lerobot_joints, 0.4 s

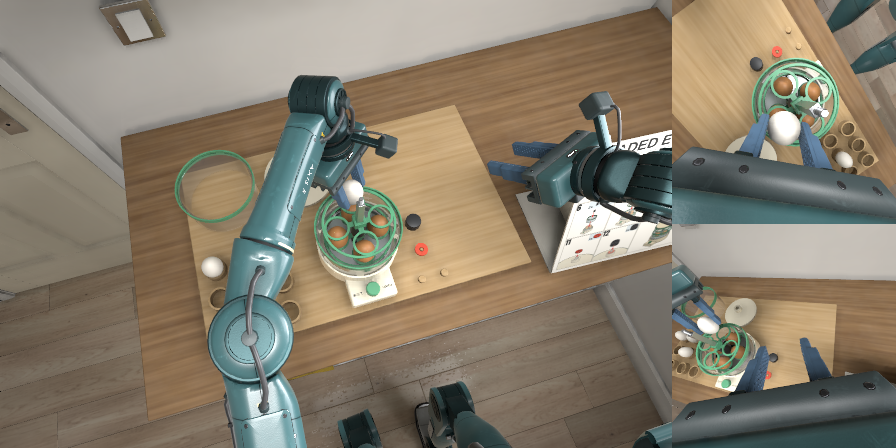R joints 114 62 -98 119 -102 60 42, 518 -198 1158, 67 26 -70, 37 -93 0, 44. L joints 99 2 -96 35 -65 99 -103, 575 37 1071, -21 -17 -96, -67 74 2, 42. Torso joints 423. Base. Camera 293 134 1682, 35 -8 -93, -28 -96 -2
{"right_j1.pos": 114.4, "right_j2.pos": 61.6, "right_j3.pos": -97.9, "right_j4.pos": 118.7, "right_j5.pos": -102.3, "right_j6.pos": 59.9, "right_j7.pos": 42.1, "right_grip.pos": 40, "left_j1.pos": 99.0, "left_j2.pos": 1.7, "left_j3.pos": -95.6, "left_j4.pos": 34.6, "left_j5.pos": -65.3, "left_j6.pos": 99.2, "left_j7.pos": -103.4, "left_grip.pos": 38, "t1.pos": 422.7, "forward.pos": 0.0, "left.pos": 0.0, "turn_left.pos": 0.0}

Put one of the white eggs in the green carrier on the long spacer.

{"right_j1.pos": 114.3, "right_j2.pos": 61.7, "right_j3.pos": -97.8, "right_j4.pos": 118.7, "right_j5.pos": -102.3, "right_j6.pos": 59.8, "right_j7.pos": 42.0, "right_grip.pos": 40, "left_j1.pos": 97.8, "left_j2.pos": -0.3, "left_j3.pos": -96.1, "left_j4.pos": 31.6, "left_j5.pos": -66.1, "left_j6.pos": 98.9, "left_j7.pos": -106.8, "left_grip.pos": 33, "t1.pos": 422.7, "forward.pos": 0.0, "left.pos": 0.0, "turn_left.pos": 0.0}
